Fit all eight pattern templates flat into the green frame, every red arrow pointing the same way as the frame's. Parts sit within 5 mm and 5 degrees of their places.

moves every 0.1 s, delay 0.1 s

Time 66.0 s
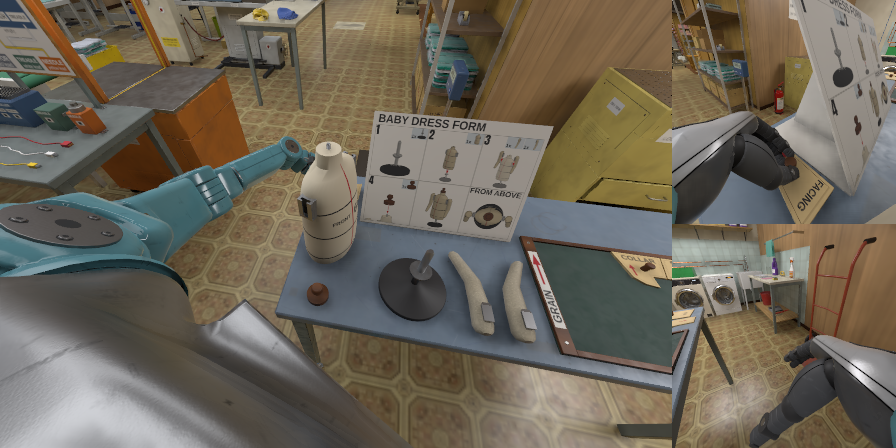C550 R598619228553575540555506416096t515488623i521606624m504606625e528607169 L511630391553575461441500419010t515467625i521440626m504444625e439578329 E538550

L501493500
L500496500
hold
hold
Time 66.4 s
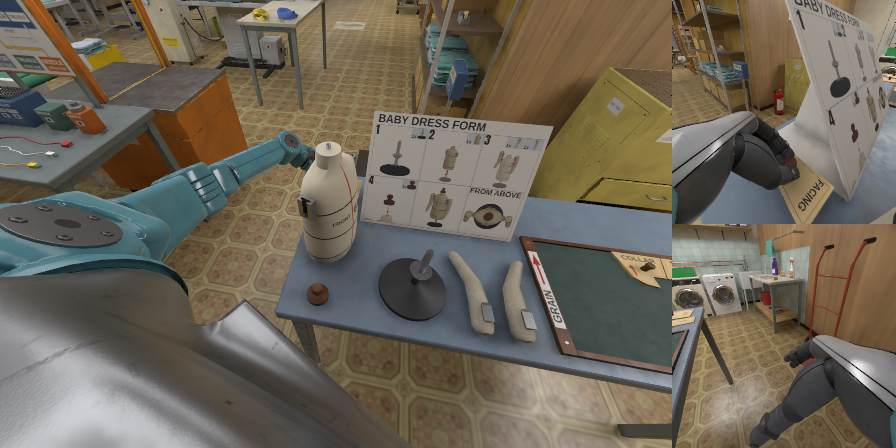C550 R598619228553575540555506416096t515488623i521606624m504606625e528607169 L511627391553575461441500419010t515467625i521440626m504444625e437576330 E538550

hold
L499496500
L497491501
L494483501
L492475502
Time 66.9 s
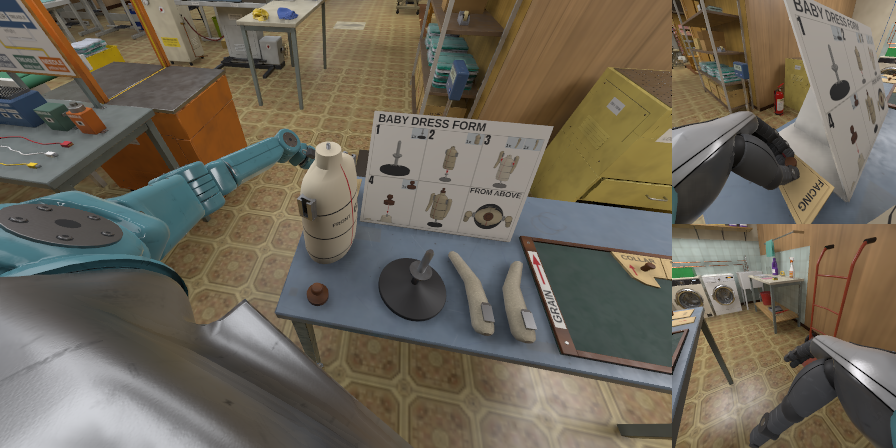C550 R598619228553575540555506416096t515488623i521606624m504606625e528607169 L511625391553575461441499419010t515467625i521440626m504444625e436576330 E538550

L491465502
L491457501e481478504
L492450501e482475505
L494446501
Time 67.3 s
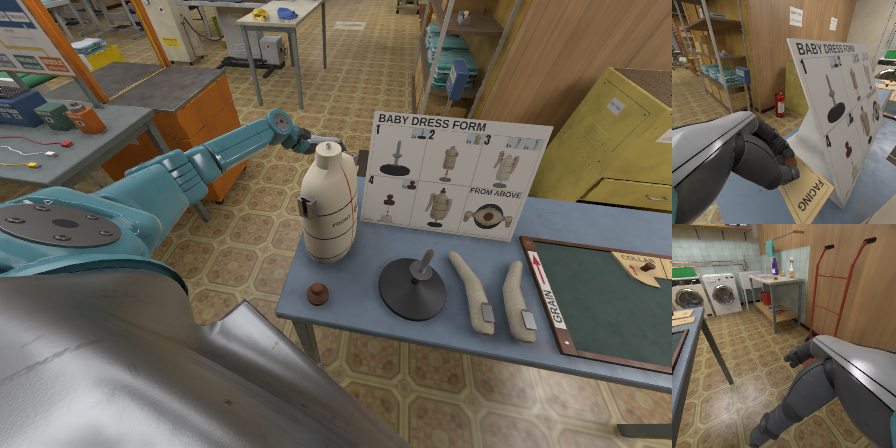C550 R598619228553575540555506416096t515488623i521606624m504606625e528607169 L507611392553575461441500419010t515467625i521440626m504444625e428569331 E538550

L496445501
L498445500
L499445500
L500445500
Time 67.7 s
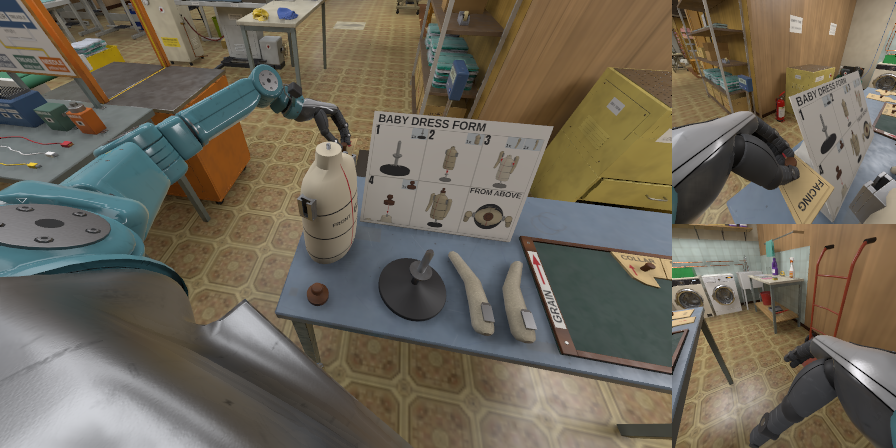C550 R598619228553575540555506416096t515488623i521606624m504606625e528607169 L505587392553575461442500419010t515467625i521440626m504444625e424559333 E538550

L501445500
L500446500
L500447500e508478507
L500450500
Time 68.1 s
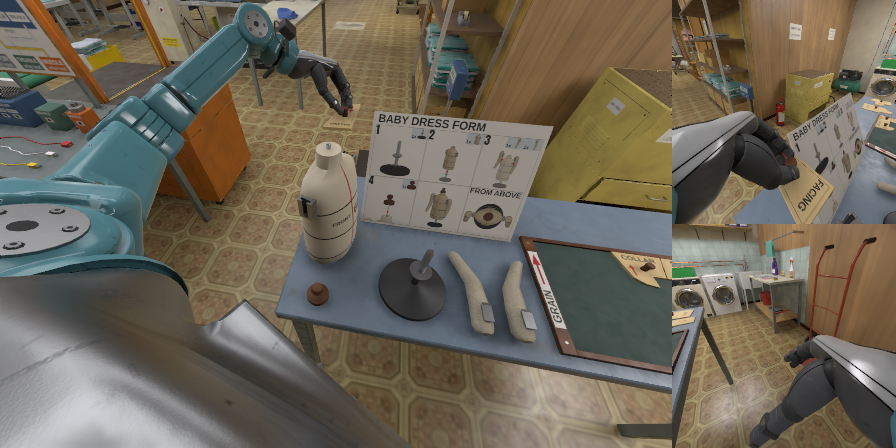C550 R598619228553575540555506416096t515488623i521606624m504606625e528607169 L505563392553575461442500419010t515467625i521440626m504444625e426551336 E538550

L500455500
L501462500
L500472500
L500481500
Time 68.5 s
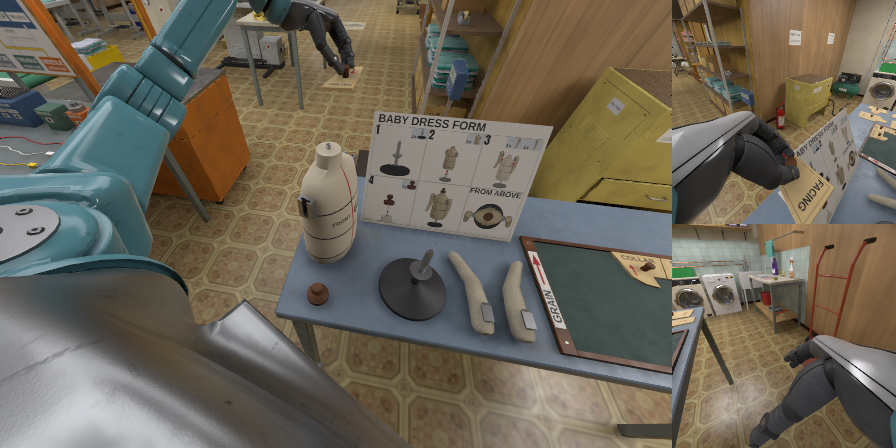C550 R598619228553575540555506416096t515488623i521606624m504606625e528607169 L505543392553575461441499419010t515467625i521440626m504444625e430543339 E538550

L500490500t502494498i500505498
hold
hold
hold
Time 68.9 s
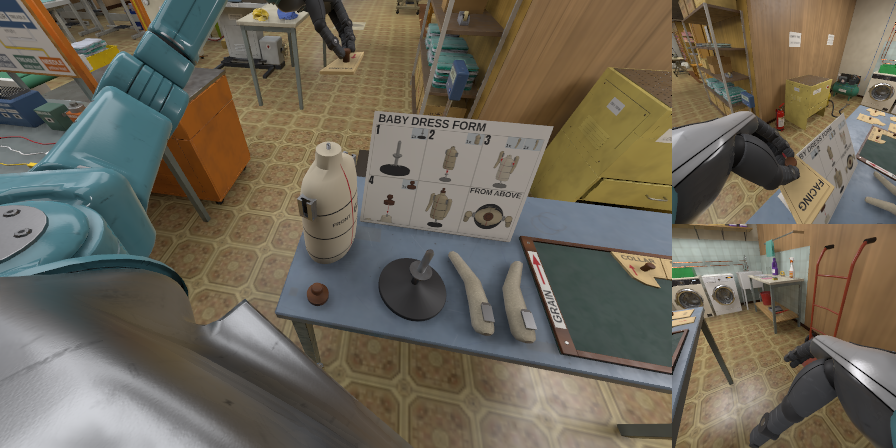C550 R598619228553575540555506416096t515488623i521606624m504606625e528607169 L505538392553575461441499419010t515468624i521440626m504444625e432540339 E538550

hold
B501498500
B503494500
B506489499
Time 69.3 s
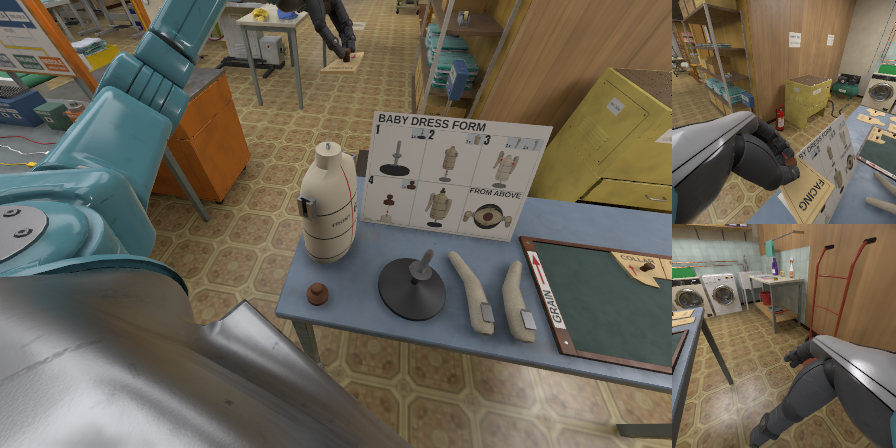C550 R598619228553575540555506416096t515488623i521606624m504606625e528607169 L505538392554575461441500419010t515468624i521440626m504444625e432540339 E538550

B508485499
B510481499
B512477499
B514474499
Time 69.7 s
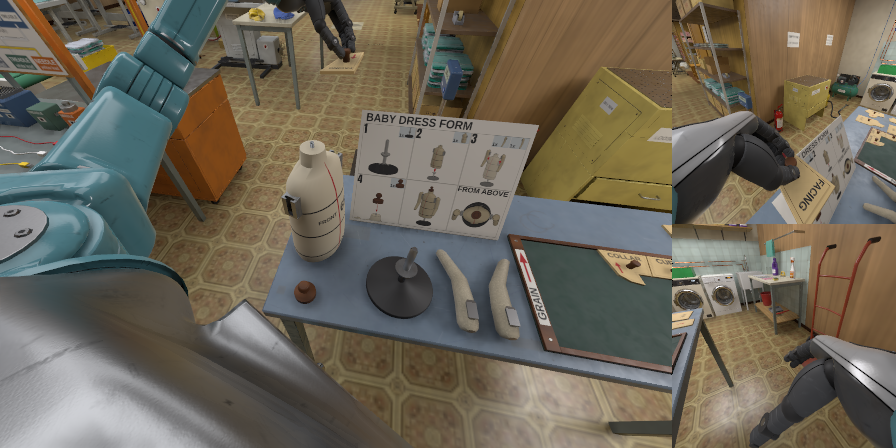C550 R598619228553575540555506416096t515488623i521606624m504606625e527607170 L505538392554575461441500419010t515468624i521440626m504444625e431540339 E538550

B517470499
B519466499
B520462498
B521459498
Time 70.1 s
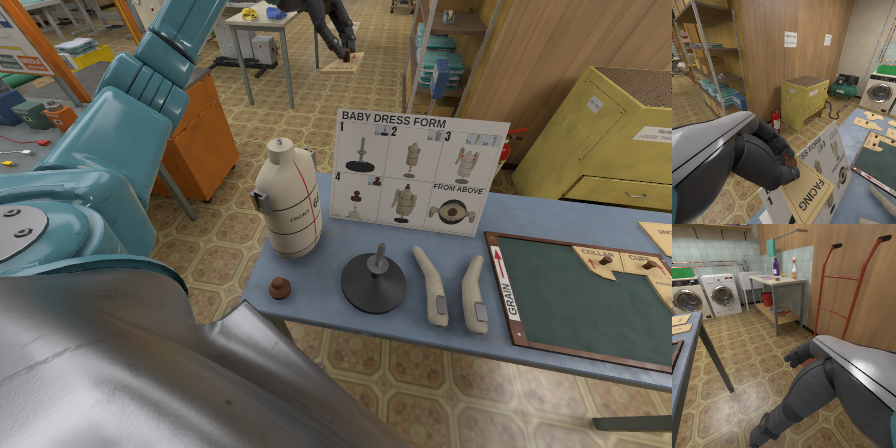C551 R598619228553575540555506416096t515488623i521606624m504606625e526607170 L505538392554575461441500419010t515468624i521440626m504444625e430540339 E538550

B523456498
B525453498
B527450498
B528447498
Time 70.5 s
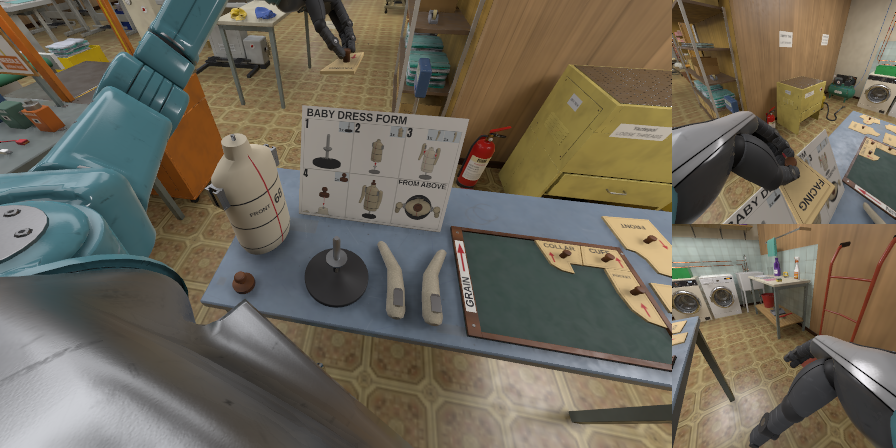C551 R598619228553575540555506416096t515488623i521606624m504606625e525607170 L505538392554575461441500419010t515468624i521440626m504444625e429540340 E538550

B529445497
B530443497
B532442497
B533440497
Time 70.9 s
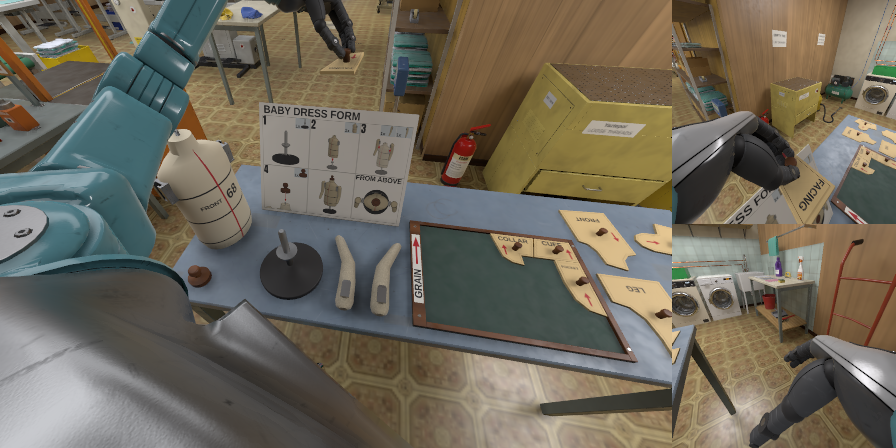C550 R598619228553575540555506416096t515488623i521606624m504606625e525607170 L505538392554575461441500419010t515468624i521440626m504444625e428540340 E538550

B533439497
B533438498
B533437498
B534436497
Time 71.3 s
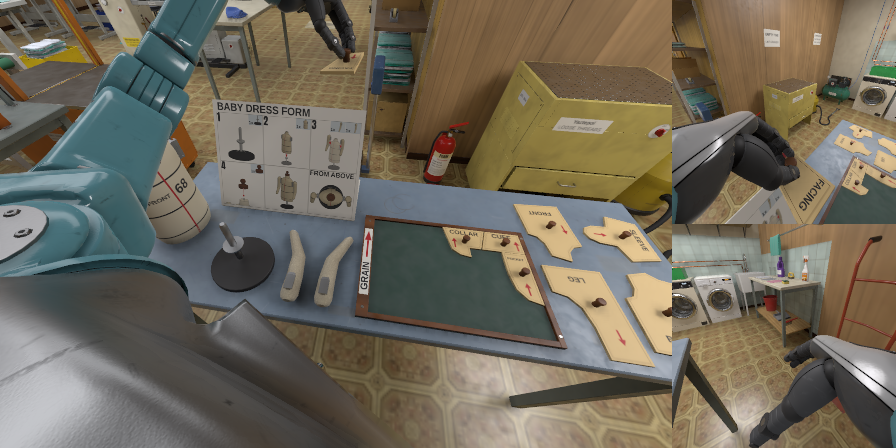C550 R598619228553575540555506416096t515488623i521606624m504606625e524607170 L505538392554575461441500419010t515468624i521440626m504444625e428540340 E538550

B534436497
B534436497
B534437497
B533438497
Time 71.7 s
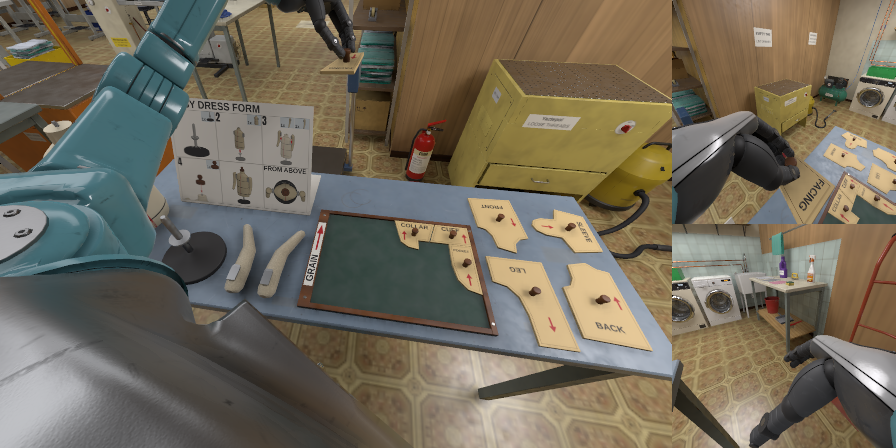C550 R598619228553575540555506416096t515488623i521606624m504606625e524607170 L505538392553575461441500419010t515468624i521440626m504444625e428540340 E538550

B532439497
B532440497
B532441498
B531443498
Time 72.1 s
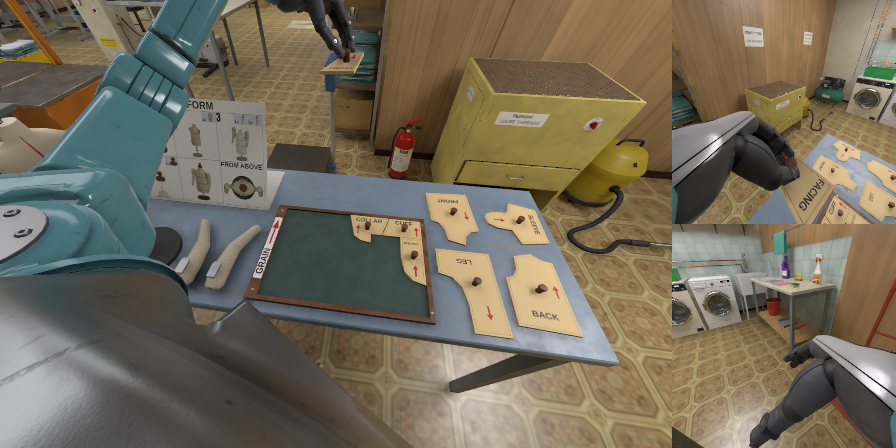C550 R598619228553575540555506416096t515488623i521606624m504606625e524607170 L505538392553575461441500419010t515468624i521440626m504444625e428540340 E538550

B529445497
B528447497
B527450498
B525453498
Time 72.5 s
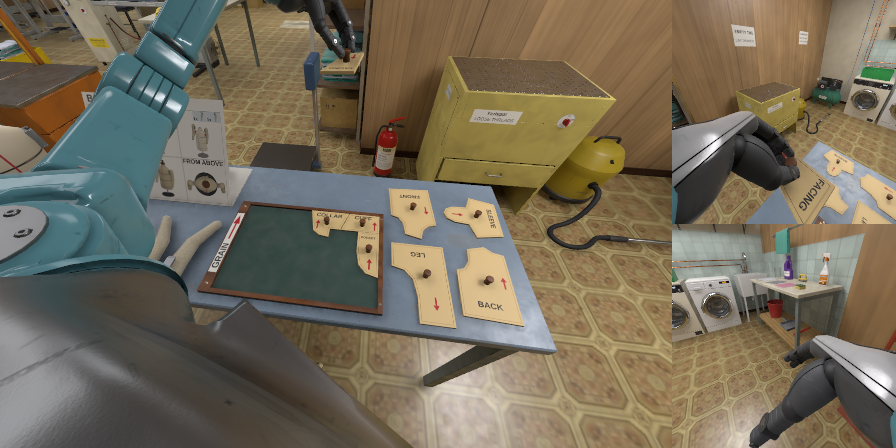C550 R598619228553575540555506416096t515488623i521606624m504606625e525607170 L505538392553575461441500419010t515468624i521440626m504444625e429540340 E538550

B524455498
B522458498
B520462498
B518466499
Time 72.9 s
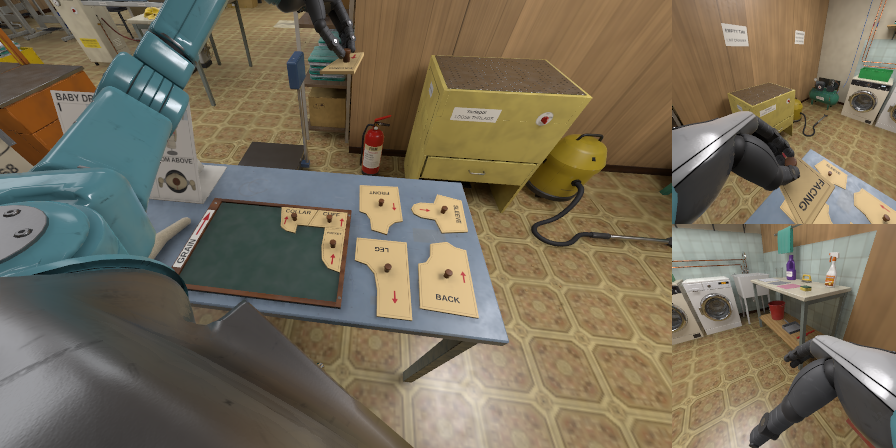C550 R598619228553575540555506416096t515488623i521606624m504606625e525607170 L505538392553575461441499419010t515468624i521440626m504444625e429540340 E538550

B517469499
B515473499
B512477499
B510481499
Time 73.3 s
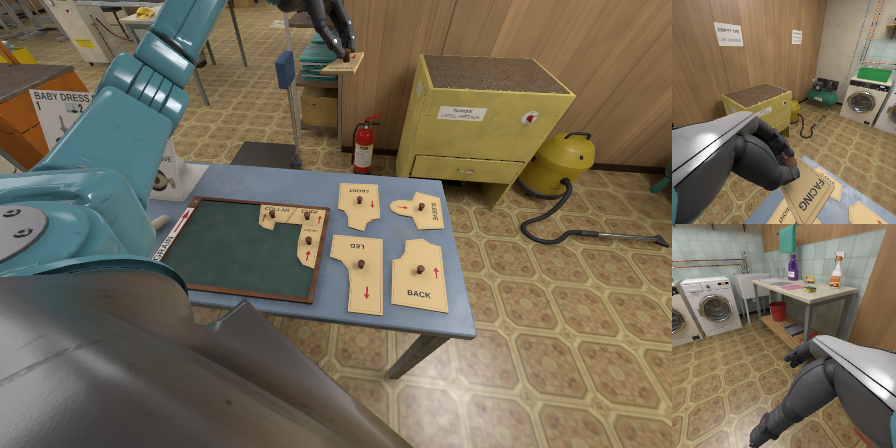C550 R598619228553575540555506416096t515488623i521606624m504606625e526607170 L505538392553575461441499419010t515468624i521440626m504444625e430540339 E538550

B508485499
B506489499
B504494500
hold
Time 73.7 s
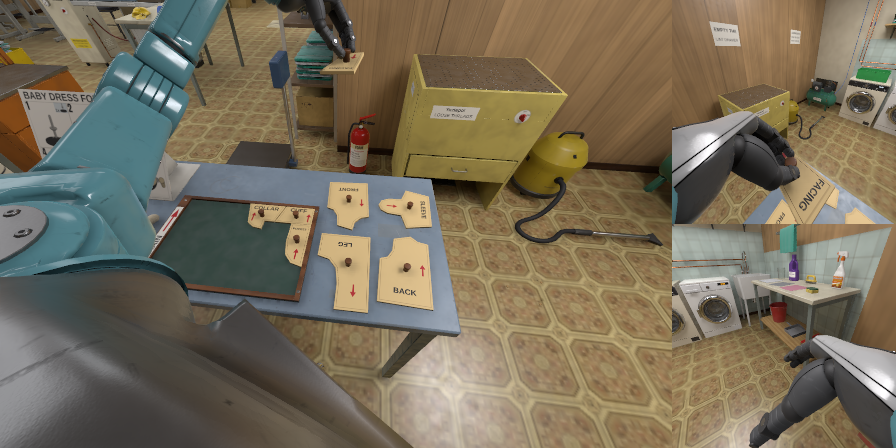C550 R598619228553575540555506416096t515488623i521606624m504606625e527607169 L505538392553575461441499419010t515468624i521440626m504444625e431540339 E538550

hold
hold
hold
hold
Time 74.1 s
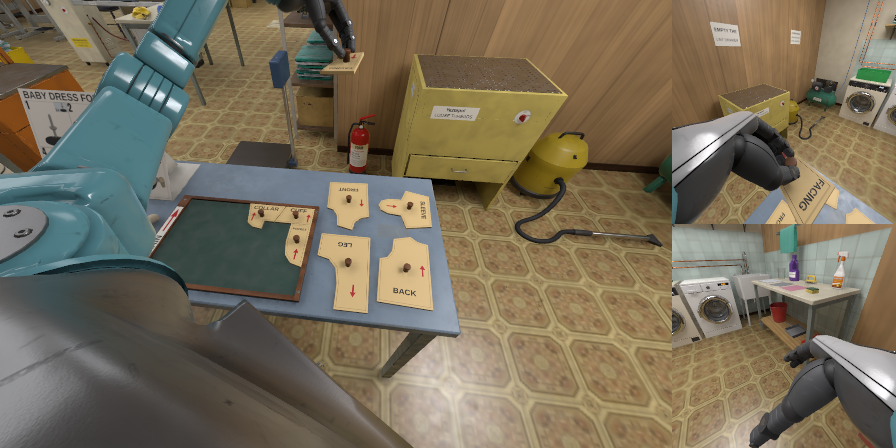C550 R598619228553575540555506416096t515488623i521606624m504606625e528607169 L505538392553575461441500419010t515468624i521440626m504444625e432540339 E538550

hold
hold
hold
Le506507501
Le511512502
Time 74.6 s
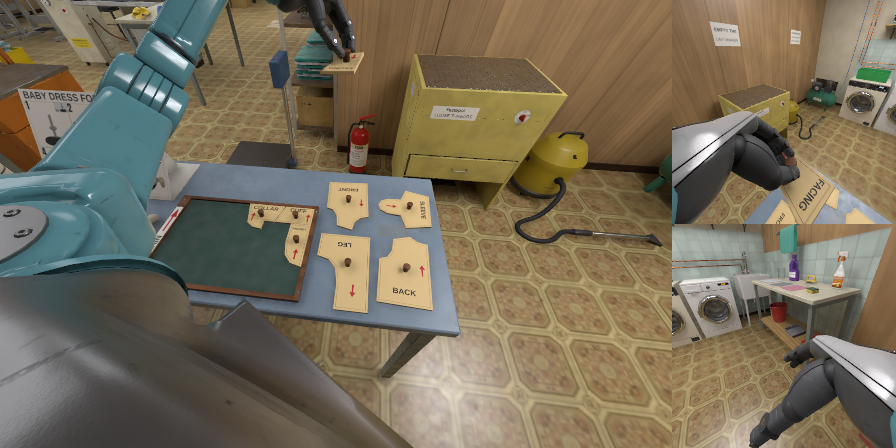C550 R598619228553575540555506416096t515488623i521606624m504606625e528607169 L505538392554575461441500419010t515468624i521440626m504444625e432540339 E538550

Le513513502
Le513510502
Le513509502
Le510507501
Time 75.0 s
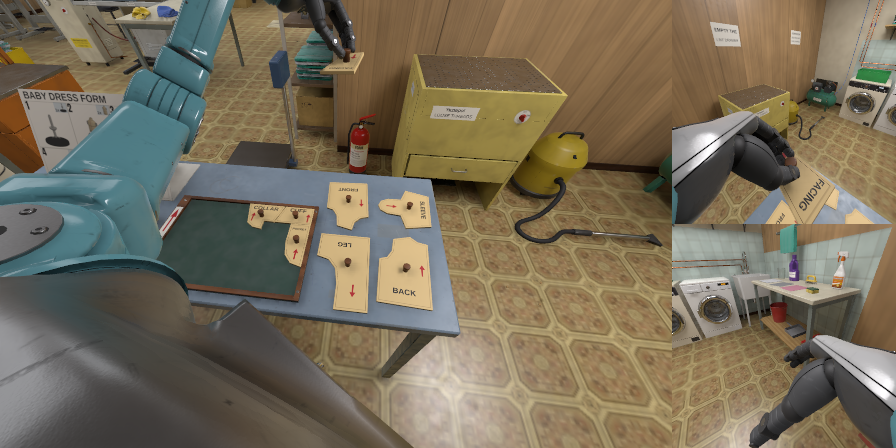C550 R598619228553575540555506416096t515488623i521606624m504606625e528607169 L505538392554575461441500419010t515468624i521440626m504444625e437545340 E538550

hold
hold
hold
L496508499
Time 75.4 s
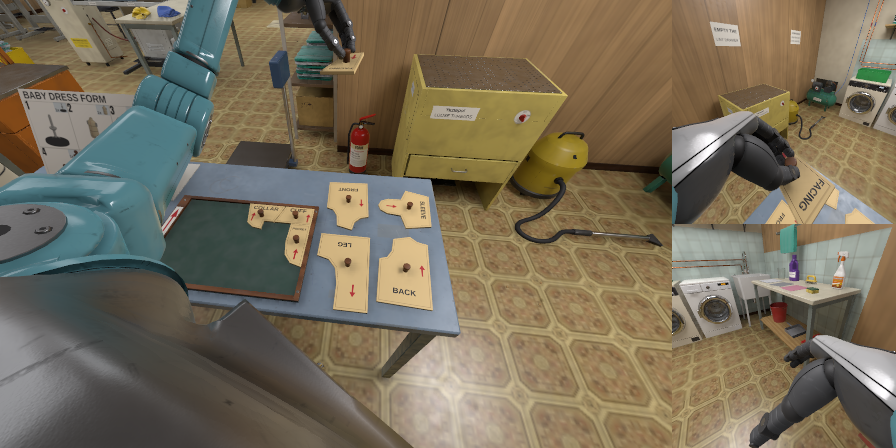C550 R598619228553575540555506416096t515488623i521606624m504606625e528607169 L505538392554575461441500419010t515468624i521440626m504444625e440547341 E538550

L490517498
L473521496501500501500
L457520494
L445516491501500502500
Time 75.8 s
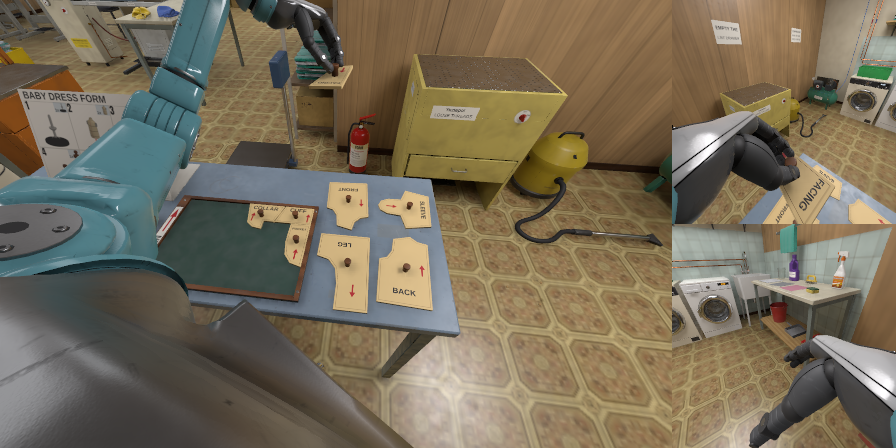C551 R598619228553575540555506416096t515488623i521606624m504606625e528607169 L497545391553576462442500419010t515468624i521440626m504444625e434551338 E538550

L441514490502500503500
L444520491502501503500
L450529492502500503500e463508475
L459534493501497502500e476521477
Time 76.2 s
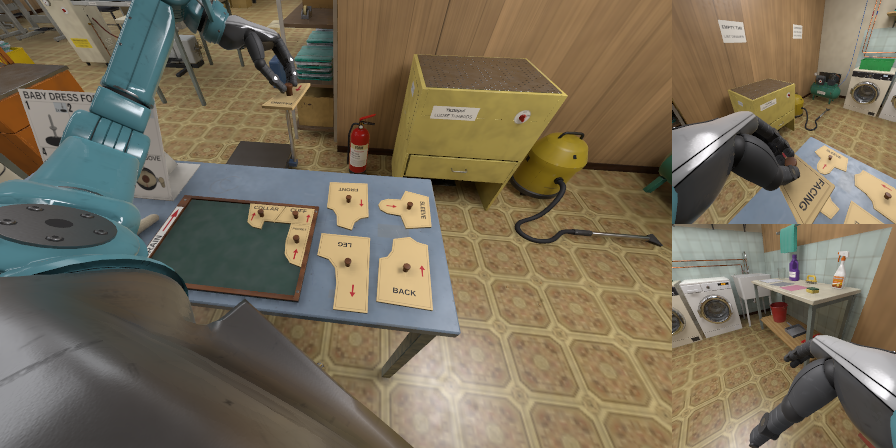C550 R598619228553575540555506416096t515488623i521606624m504606625e528607169 L473554387550579464442500419010t515468624i521440626m504444625e415554330 E538550

L466536493501494502500e487532478
L471536494500487502500t500495499e493540475
L473534494499478501500e494543470
L475531494499472500500e495542465
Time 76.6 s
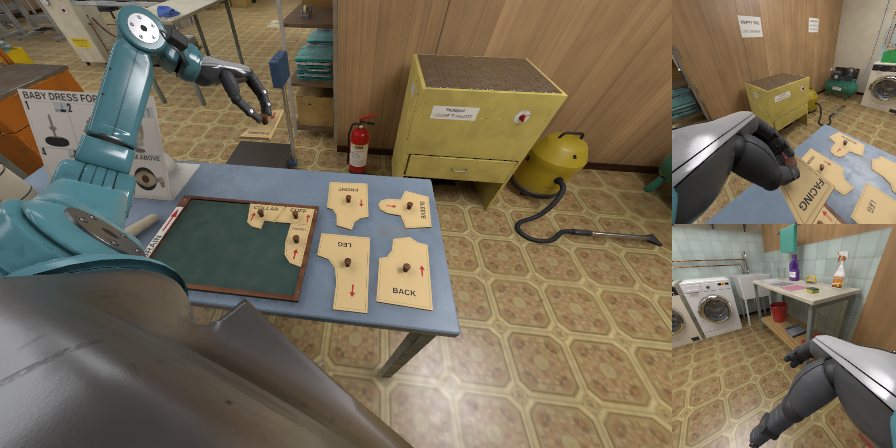C550 R598619228553575540555506416096t515488623i521606624m504606625e528607169 L458569384554580474455501411010t515468624i521441625m504444625e407567319 E538550

L477529494499470500500e498539464
L479528494499470501500
L480527494500470501500
L481524494500470500500
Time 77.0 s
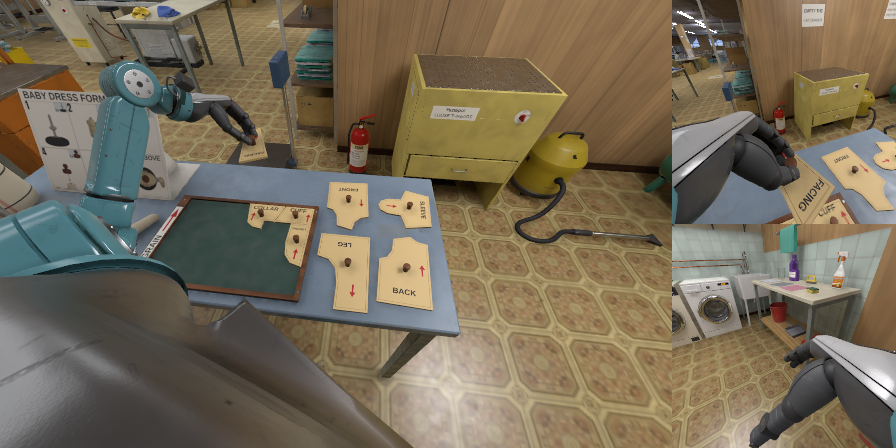C550 R598619228553575540555506416096t515488623i521606624m504606625e528607169 L448581383560580499498500400011t515468625i521441625m504444625e406584303 E538550

L483524494500471500500
L484523495500471500500
L485523495500470500500
L485522495499470500500
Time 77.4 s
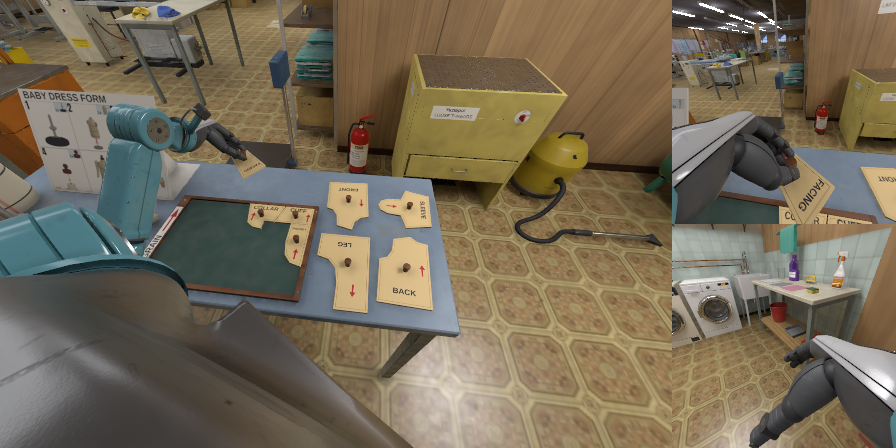C550 R598619228553575540555506416096t515488623i521606624m504606625e528607169 L440591381554580526542501409011t515468625i521441625m504444625e410595290 E538550

L485522495499470500500
L485521496500469501500t502494499
L485521496500469501500
L485521496499470500500
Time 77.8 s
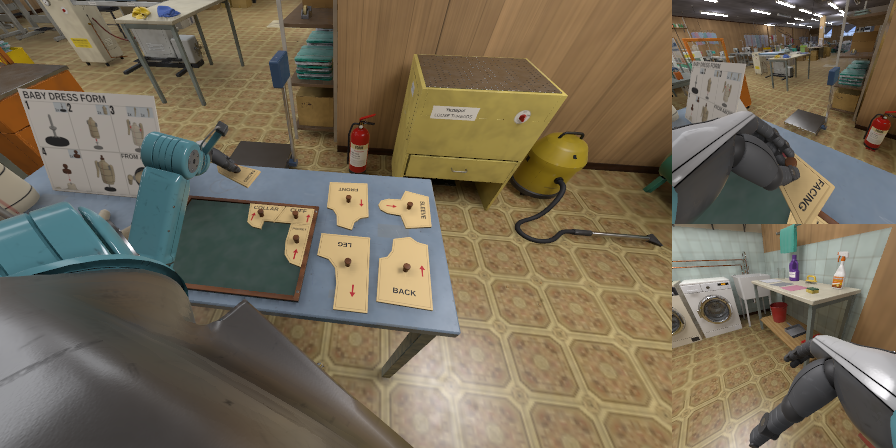C550 R598619228553575540555506416096t515488623i521606624m504606625e528607169 L433600380537580547578500438011t515468625i521441625m504444625e418603283 E538550

L485520496499470500500
L485520496500470501500
L486520497500470501500e526507507
L484518497499469500500e524503513
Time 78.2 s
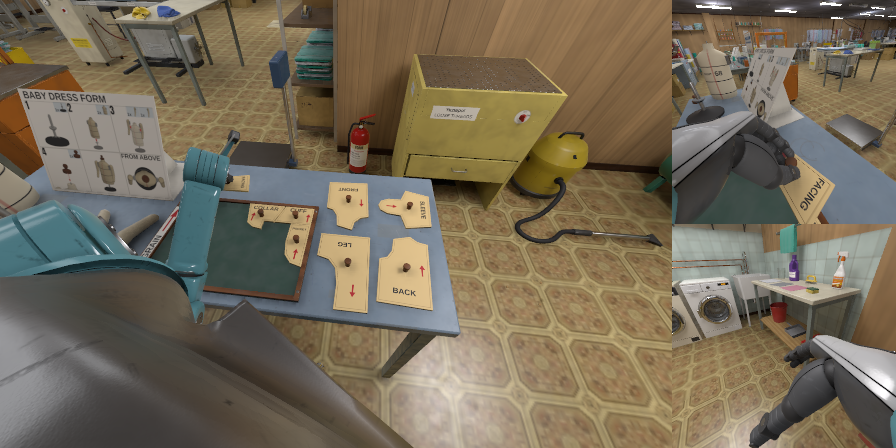C550 R598619228553575540555506416096t515488623i521606624m504606625e528607169 L425609378513580559598500478010t515468625i521441625m504444625e430608282 E538550

L480513497499469500500e522500517
L477509497499470500500e519498520
L475506497499470500500e515496523
L473505497500470500500e521494526
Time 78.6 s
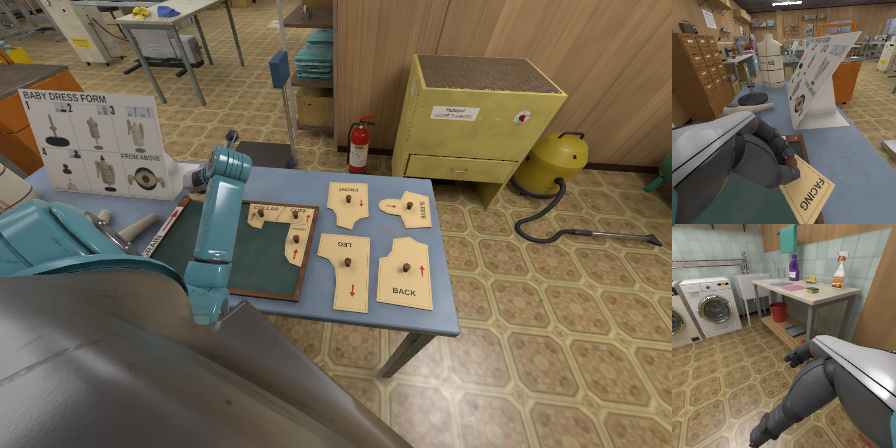C550 R598619228553575540555506416096t515488623i521606624m504606625e528607169 L415614377486580558597500524010t515468625i521441625m504444625e440609289 E538550

L472505497500470501500e531492528
L471507496499470500500e535488531
L470509496499470500500e523484533
L472515498500472500500
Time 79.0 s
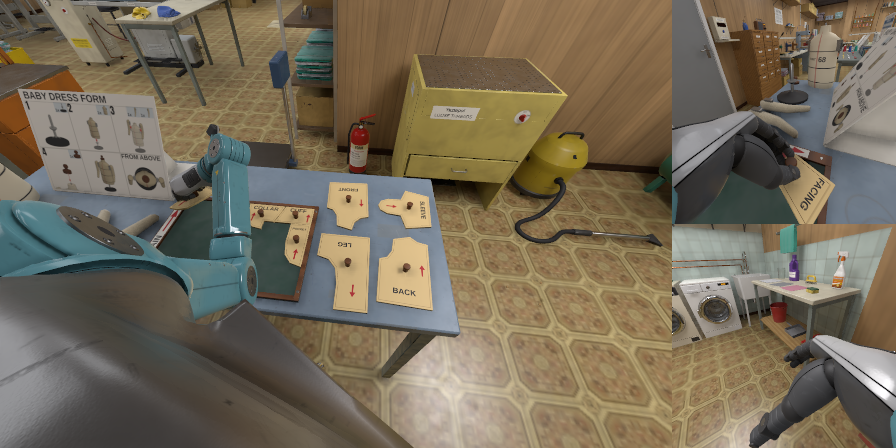C550 R598619228553575540555506416096t515488623i521606624m504606625e528607169 L401617375462580546577500564010t515468625i521441625m504444625e451606301 E538550

L475521499500474500500
L483525498500481500500
L493525499500490500500
L499519500
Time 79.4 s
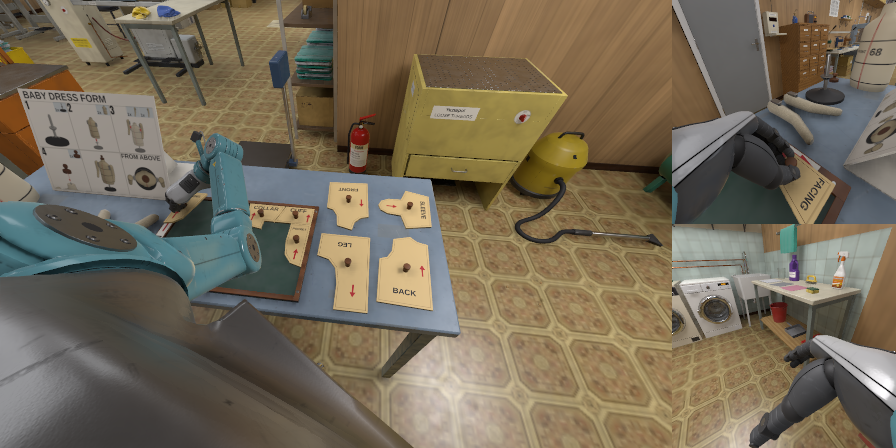C551 R598619228553575540555506416096t515488623i521606624m504606625e528607169 L392626373449580531551500586010t515468625i521441625m504444625e452598312 E538550

L500511500
L500506500500500500500
hold
hold
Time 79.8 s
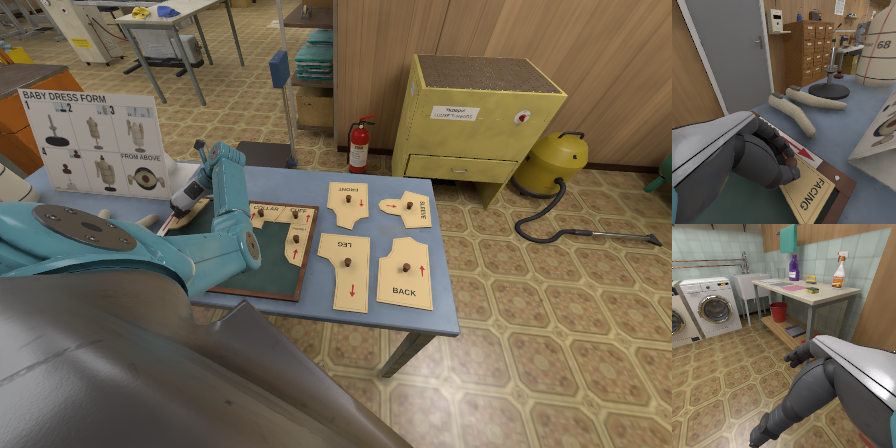C550 R598619228553575540555506416096t515488623i521606624m504606625e528607169 L391631373448580530550500587010t515468625i521441625m504444625e452598313 E538550

hold
L500500500501502499500
L500500501502503498500
L500501501
L500502500500501499500
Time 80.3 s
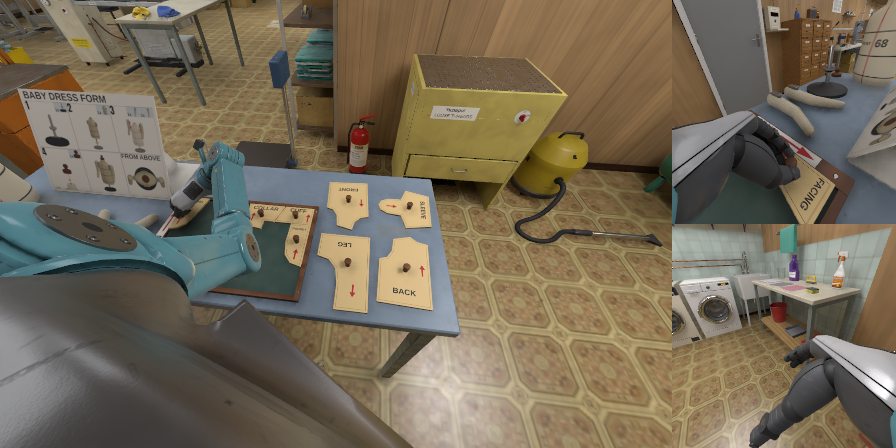C550 R598619228553575540555506416096t515488623i521606624m504606625e528607169 L392630374450580532552498585010t515468625i521441625m504444625e452599312 E538550

L501504500
L501504500
L500504500
L499504501
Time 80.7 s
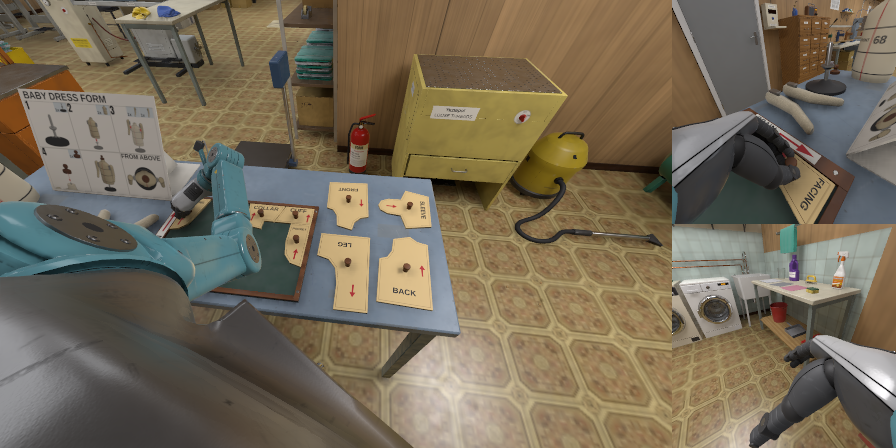C550 R598619228553575540555506416096t515488623i521606624m504606625e528607169 L392632374451581533553497585010t515468625i521441625m504444625e452599312 E538550

L498502502
L498501503
L498501502
hold
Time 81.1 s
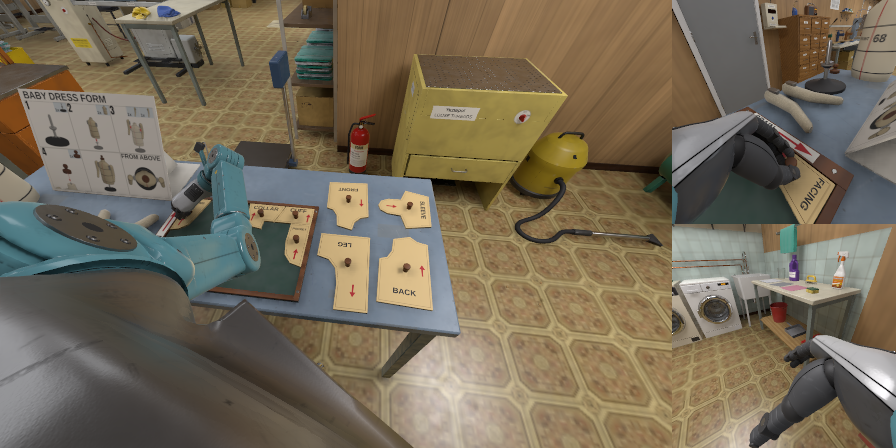C550 R598619228553575540555506416096t515488623i521606624m504606625e528607169 L391633374451581533553498585010t515468625i521441625m504444625e451598312 E538550

Lt500494498m500501499
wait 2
Lt500497500i500502500m500501500
Lt500500501i500500501m500500501
Lt500501500i500499500m500499500
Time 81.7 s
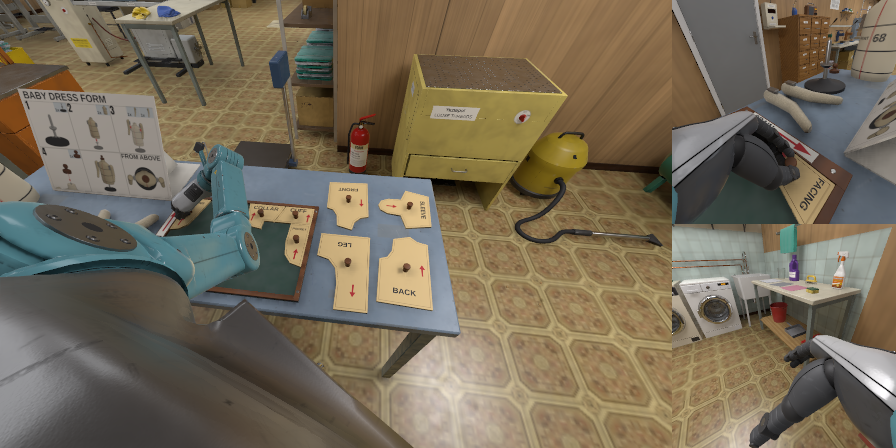C550 R598619228553575540555506416096t515488623i521606624m504606625e528607169 L391633375451581533553498585011t515468625i521440626m504444625e451598312 E538550

Lt500502500i500498500m500498500
Lt501502499i500498499m500497499
Lt501503500i500497500m500497500
Lt500507499i500492499m500489500
Lt500509500i500490500m500486501
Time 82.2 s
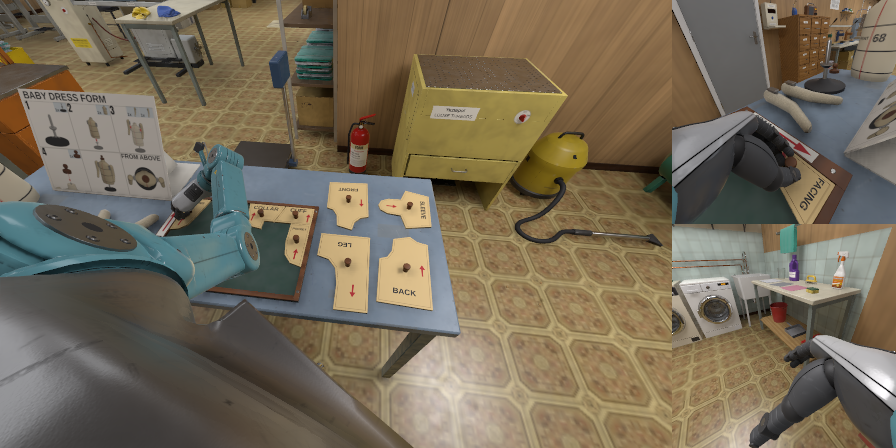C550 R598619228553575540555506416096t515488623i521606624m504606625e528607169 L391633375451581533553497585016t515471625i521438626m504441625e451598312 E538550

hold
Lt500504500m500494500
Lt500501500
hold
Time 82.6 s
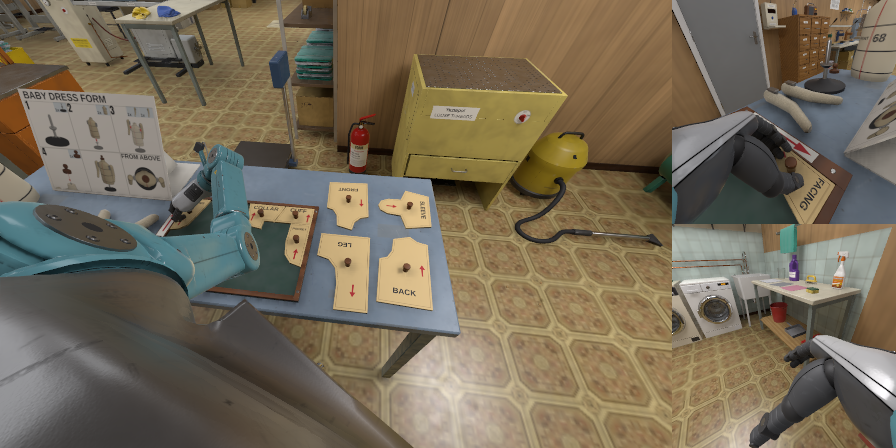C550 R598619228553575540555506416096t515488623i521606624m504606625e528607169 L391633375451581533553497585036t515479624i522428626m504428625e451598312 E538550

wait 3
L500499500
L500497500
L500496500
L500491500
L500484500
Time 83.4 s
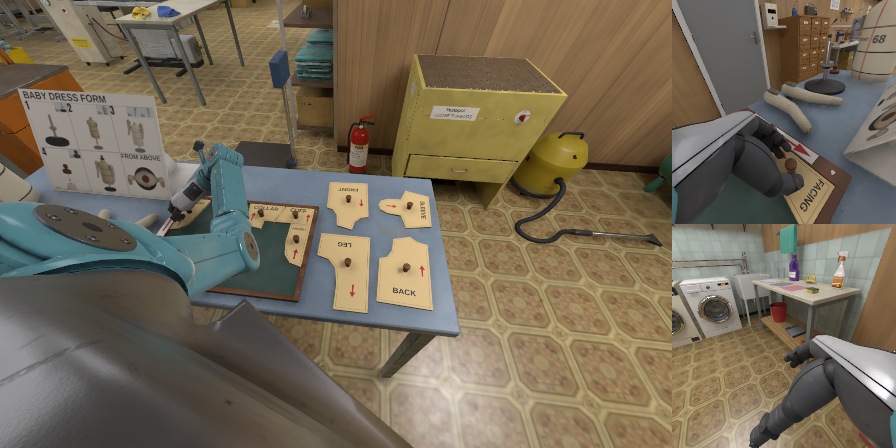C550 R598619228553575540555506416096t515488623i521606624m504606625e528607169 L391632375451581533553497585036t515479625i522428626m504428625e451598312 E538550

L505476501500505501500
L515470501501513501500
L526473501501520501500
L535481502501524502500
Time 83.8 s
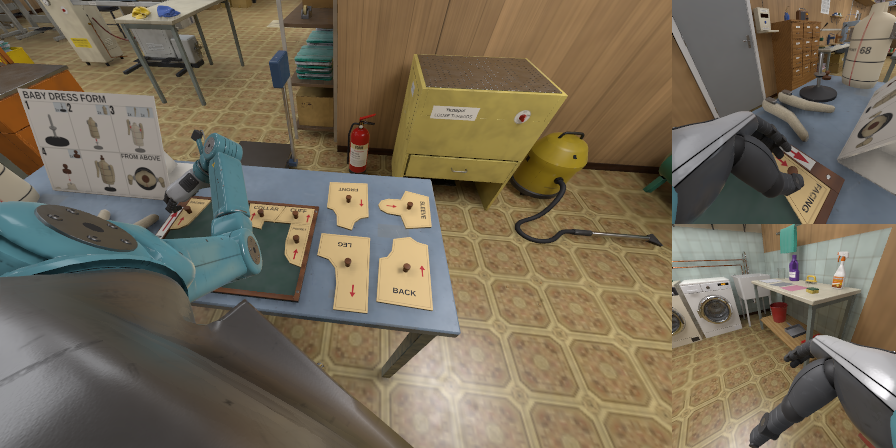C551 R598619228553575540555506416096t515488623i521606624m504606625e528607169 L394622375454580538560497580036t515479625i522428626m504428625e453600310 E538550

L539489503501526503500
L539494503502527503500e505516467
L538497502503527503500e498515466
L536498503503527502500e483513468
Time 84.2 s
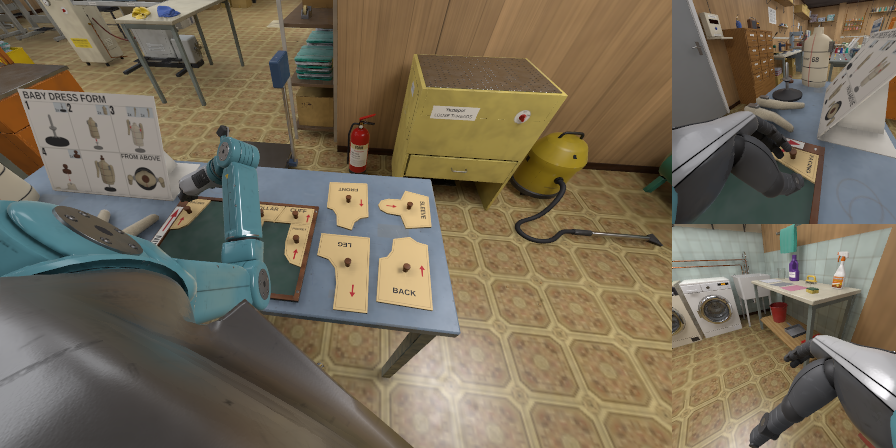C550 R598619228553575540554506416096t515488623i521606624m504606625e528607169 L410616377469578554586499551036t515479625i522428626m504428625e457607297 E538550

L534499503503528501500e466509472
L533500504502528501500e457504476
L533501504501528500500e464501480
L532501504501529500500e474500482
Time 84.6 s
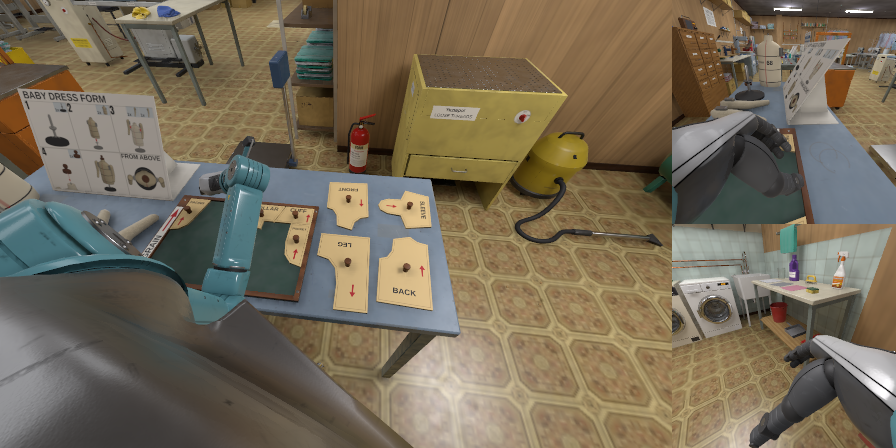C550 R598619228553575540555506416096t515488623i521606624m504606625e528607169 L427615379492575566599500512036t515479625i522428626m504428625e445611285 E538550

L532500504501529500500e478499484
L531500505500529499500e484499488
L530500505500529499500
L530499506501529500500
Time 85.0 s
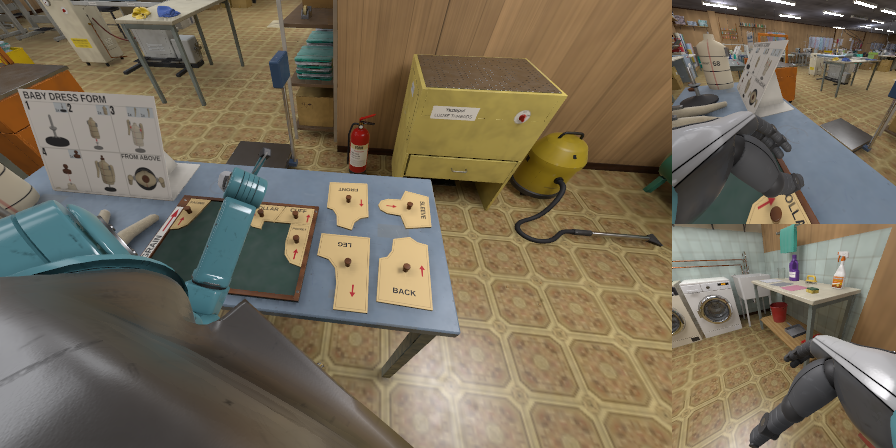C550 R598619228553575540555506416096t515488623i521606624m504606625e528607169 L442616380520575563595500469036t515479625i522428626m504428625e436611278 E538550

L531499506501529500500
L531500506500529499500
L531500507500529499500
L531499507500529500500
